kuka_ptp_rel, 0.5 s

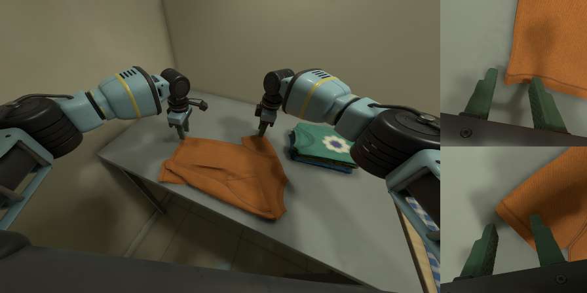R joints 117 9 -93 43 93 -83 -50, 679 -117 837, 1 6 -100, -99 11 -1, 38. L joints 116 26 -90 69 84 -88 -54, 632 198 839, 1 5 -100, -99 11 -1, 37. Torso joints 357. Base. Head 6 49. Camera 209 8 1255, 66 7 -75, 10 -99 0

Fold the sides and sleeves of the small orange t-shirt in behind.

R: PTP_REL {A1 -0.53, A2 -0.33, A3 0.01, A4 -0.90, A5 -0.22, A6 0.38, A7 -0.56}
L: PTP_REL {A1 -0.49, A2 0.11, A3 -0.10, A4 0.17, A5 -0.28, A6 0.44, A7 0.10}
